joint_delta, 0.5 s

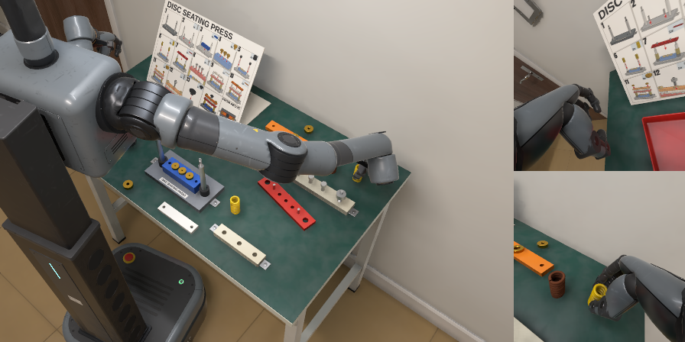R joints 16 74 -38 52 138 -41 -44, 479 -618 43, 5 34 -94, 99 -11 1, 21, tips 16 26 124, 25 63 125, 6 64 124, -13 41 57. L joints 2 58 -33 128 13 -74 69, 490 259 144, 0 0 -100, -97 -26 0, 19, tips 17 -22 108, 26 -70 109, 6 -44 75, -13 -40 67. Torso joints 729. Base. Camera -485 -733 1222, 56 26 -79, 43 -90 0

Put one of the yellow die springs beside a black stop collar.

R456613516628526520569485t502513497i499492498m500496499r500501499 Lt500500500i500500500m500500500r500500499 B500500500
